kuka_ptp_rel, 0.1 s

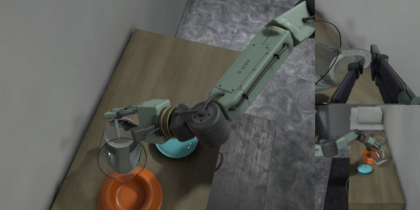R joints -10 111 -95 103 47 -69 -145, 625 576 172, 67 55 -49, 68 -20 71, 11. Torso joints 572. Camera 271 646 830, 44 -23 -87, -49 -87 -2

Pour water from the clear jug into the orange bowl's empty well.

PTP_REL {A1 -0.49, A2 -0.09, A3 -0.60, A4 0.64, A5 -1.61, A6 -1.05, A7 0.54}
GRIP(0.0)
SET_torso({t1 1.6})
